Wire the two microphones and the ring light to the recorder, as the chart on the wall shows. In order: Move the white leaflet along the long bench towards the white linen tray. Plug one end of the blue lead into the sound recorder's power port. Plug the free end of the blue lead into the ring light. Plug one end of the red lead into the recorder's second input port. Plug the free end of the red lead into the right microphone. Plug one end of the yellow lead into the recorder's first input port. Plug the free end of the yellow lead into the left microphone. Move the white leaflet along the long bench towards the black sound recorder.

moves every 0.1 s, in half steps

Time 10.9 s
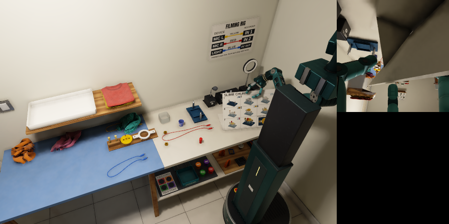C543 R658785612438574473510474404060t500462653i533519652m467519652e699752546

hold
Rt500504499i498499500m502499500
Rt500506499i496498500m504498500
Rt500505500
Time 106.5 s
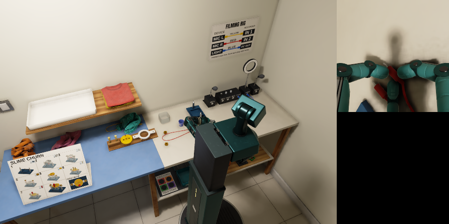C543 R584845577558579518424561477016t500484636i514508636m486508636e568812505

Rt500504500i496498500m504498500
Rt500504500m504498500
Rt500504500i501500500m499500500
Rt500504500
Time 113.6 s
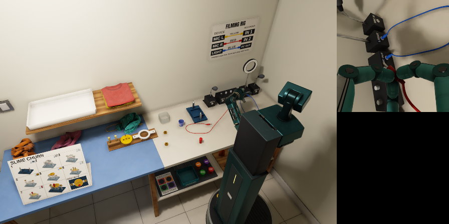C543 R650805628547561564460579454008t500493634i513508636m487507636e638815529

R533544520542464472500
R524542522536458474500
R514542527527452479500
R504548535509444485500
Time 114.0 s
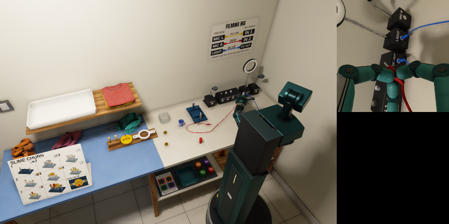C543 R655814634532533589489594469008t500493634i513508636m487507636e650828515

R498550537495442491500
R496538531489454496500
R498528524489464499500
R497514522490468500500
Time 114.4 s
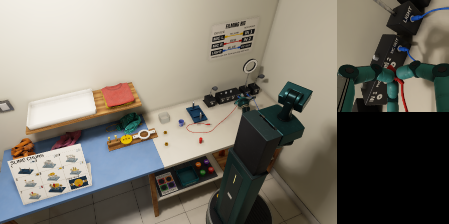C543 R653823641500538593505592462008t500493634i513508636m487507636e658828516

R496512521486470498500
R494524528475466497500
R494538535461462495500
R495540529457468493500
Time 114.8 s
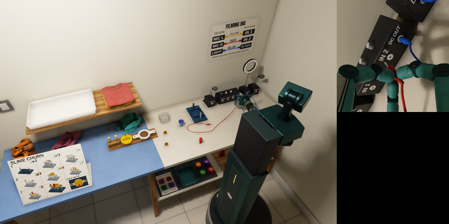C543 R651829647479555581519584448008t500493634i513508636m487507636e664822526

R496536518461480492500
R497526510467488493500
R497516505471492492500
R497510502479496493500
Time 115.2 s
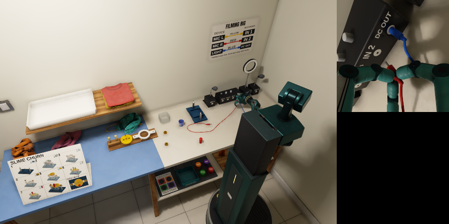C543 R651836649474575561530566431008t500493634i513508636m487507636e666812536

R498506501486498495500
hold
hold
R499500498
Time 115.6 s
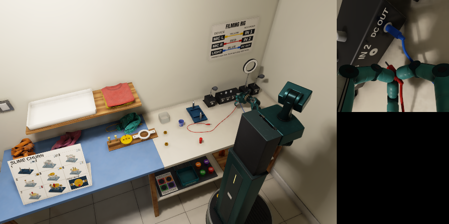C543 R650837649475579556532561427008t500493634i513508636m487507636e666809538

hold
hold
hold
R494498512512500506500
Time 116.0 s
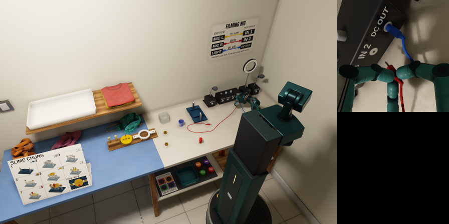C543 R650837649475578557531562428008t500493634i513508636m487507636e666809538

R488498524523502510500
R492500522522502508500
R495500517517502505500
R499500508510502503500i496498498m504498498
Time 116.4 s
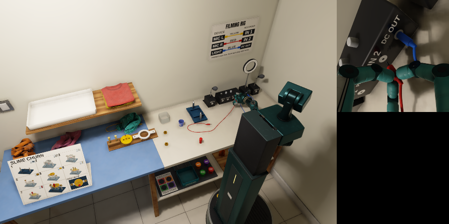C543 R648836654472568568527573438008t500493634i513507636m487507636e665810538

hold
hold
Rt500501500
hold
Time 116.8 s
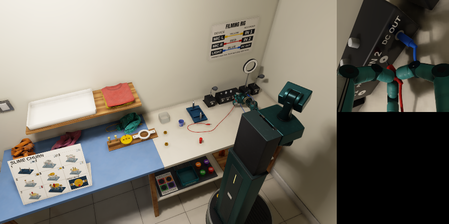C543 R648836654472567568526574438007t500494634i513507636m487507636e665810538

Rm504497497
Ri496497497
hold
R500500500504498502500
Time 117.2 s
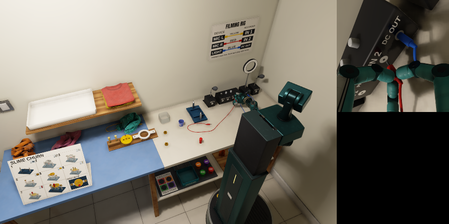C543 R648836654471567569526574439007t500494635i513507636m487507636e665810538

R500500503507496502500
R501500504
hold
R498498504
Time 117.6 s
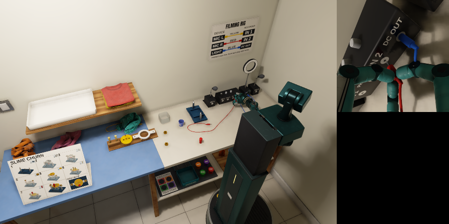C543 R648836655470565570526576441007t500494635i513507636m487507636e666810538

R498500507
R496498508
R498500507
R499500508
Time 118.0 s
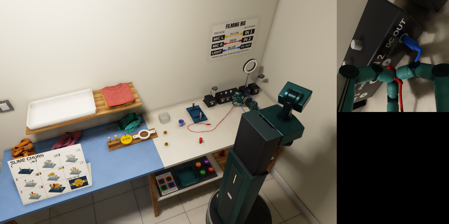C543 R647836656470565570526576441007t500494634i513507636m487507636e665808539

R499500508
hold
hold
hold
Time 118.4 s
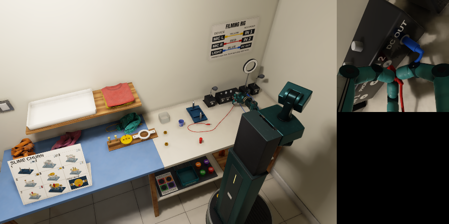C543 R647836657470565570526576441007t500494634i513507636m487507636e665807540

hold
R498500501504498502500t500502499i494496496m507496496
R498500501508498504500
R500500503509500505500i493496496
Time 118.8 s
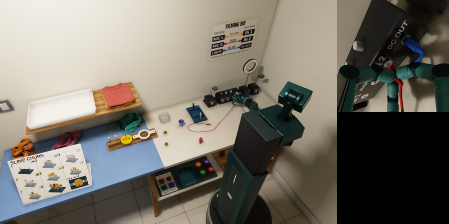C543 R647836657468562572526578443007t500494634i513507636m487507636e666807540

R499500506508500504500t500502499i493496495m508496495
R499502506507500502500
R498500504506500501500
R498500504
